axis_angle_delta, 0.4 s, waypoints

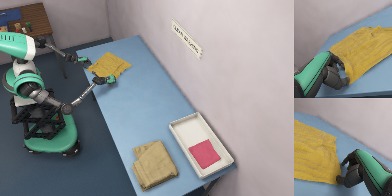R 680 -111 823, 26 26 -93, 94 16 31, 20, tips 15 22 124, 15 71 125, 6 43 74, -10 40 66, -22 39 59. L 540 177 822, 31 -13 -94, -92 -27 -26, 20, tips 15 -23 124, 15 -71 126, 6 -43 74, -10 -40 66, -22 -39 60. Base. Camera 344 -1517 2320, 28 57 -77, 91 -42 2

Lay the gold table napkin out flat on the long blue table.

right position: -0.3 -0.2 -0.1; gripper: 2.3; thumb: -0.1 -0.3 0.0; index: 0.0 0.0 0.1; middle: 0.0 0.0 -0.1; ring: 0.0 0.0 0.0; little: 0.0 0.0 -0.1
left position: 0.1 0.0 -0.2; rotation: 0.84 -0.43 0.33 0.1; gripper: 2.2; thumb: 0.0 0.2 0.0; index: 0.0 0.0 0.0; middle: 0.0 0.0 -0.1; ring: 0.0 0.0 0.0; little: 0.0 0.0 0.0
base: 0.0 0.0 0.0
